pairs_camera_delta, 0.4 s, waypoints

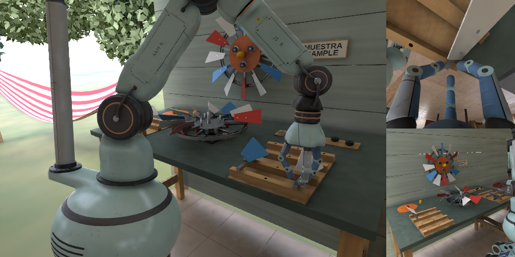R 286 129 630, -1 98 21, 75 15 -65, 28, tips 0 -22 147, 19 12 146, -19 11 146. Base. Camera 390, -6 -95 -31

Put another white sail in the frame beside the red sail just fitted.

position x=+3 y=+18 z=+8 rotation rx=-0.1 ry=+0.0 rz=-0.2 grip=-9 thumb thumb_x=+0 thumb_y=+5 thumb_z=+0 index index_x=-3 index_y=-2 index_z=+0 middle middle_x=+4 middle_y=-2 middle_z=+0
